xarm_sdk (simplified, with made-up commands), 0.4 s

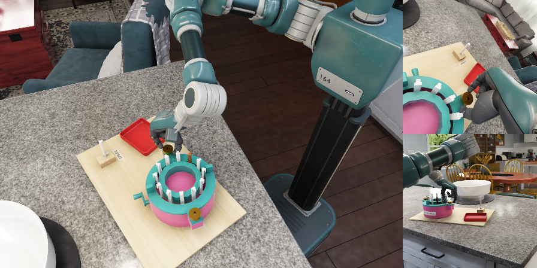R 551 -161 108, 2 4 -100, 37 -93 -3, 19, tips 15 23 125, 15 71 125, 7 43 74, -10 41 66, -22 39 59. Base. Camera 785 282 721, -41 -52 -75, -78 62 -1
arm.set_servo_cartesian([550.6, -161.5, 107.5, -178.3, -2.0, 21.9])
arm.set_gripper_position(170)
arm.move_thumb(15.2, 22.8, 124.6)
arm.move_index(15.2, 70.8, 125.5)
arm.move_middle(6.7, 43.3, 73.6)
arm.move_ring(-9.7, 40.6, 66.4)
arm.move_little(-21.6, 39.1, 59.3)
base.move(0.0, 0.0, 0.0)

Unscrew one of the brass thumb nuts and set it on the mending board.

arm.set_servo_cartesian([550.5, -161.7, 108.3, -178.2, -1.9, 22.9])
arm.set_gripper_position(136)
arm.move_thumb(15.3, 24.9, 124.6)
arm.move_index(15.3, 68.7, 125.6)
arm.move_middle(6.6, 43.4, 73.8)
arm.move_ring(-9.7, 40.6, 65.4)
arm.move_little(-21.4, 39.0, 59.2)
